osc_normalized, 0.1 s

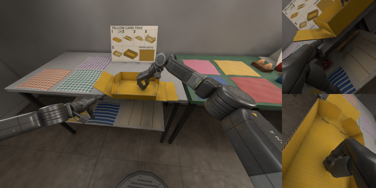R 616 53 857, 0 0 -100, 13 99 0, 0, tips 12 42 123, 21 47 125, 4 50 125, -12 51 122, -28 90 109. L 459 300 817, 27 -6 -96, -94 20 -27, 96, tips 16 13 123, 27 -142 99, 4 -106 125, -13 -106 122, -28 -104 102. Base. Head 6 36. Camera 159 11 1267, 70 8 -71, 10 -99 -2

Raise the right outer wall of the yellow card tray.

[0.000, 0.000, 0.000, 0.000, 0.000, 0.000, 1.00, 0.000, 0.000, 0.000, 0.000, 0.000, 0.000, 0.000, 0.000, 0.000, 0.000, 0.000, 0.000, 0.000, 0.000, 0.000, 0.004, -0.008, 0.010, 0.000, 0.000, 0.000, -1.00, 0.000, 0.000, 0.000, 0.000, 0.000, 0.000, 0.000, 0.000, 0.000, 0.000, 0.000, 0.000, 0.000, 0.000, 0.000, 0.000, 0.000, 0.000, 0.000, 0.000]
